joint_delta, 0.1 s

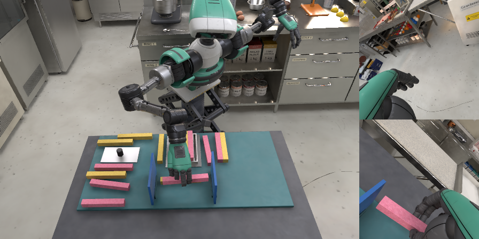R joints 120 83 -89 84 68 -77 36, 548 -578 135, 0 -1 -100, 81 -58 1, 15, tips 15 33 124, 23 63 125, 6 62 125, -10 40 62, -21 40 56. L joints 130 94 -60 133 -76 103 -139, 337 312 249, 0 0 -100, -100 0 0, 96, tips 15 12 123, 21 -106 124, 4 -106 125, -13 -107 122, -28 -104 102. Torso joints 161. Base. Camera 1005 -956 933, -58 47 -66, 66 75 -5

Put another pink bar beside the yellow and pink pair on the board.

R517494531524536467443485t501509497i500496499m500495498r500500497l500500498
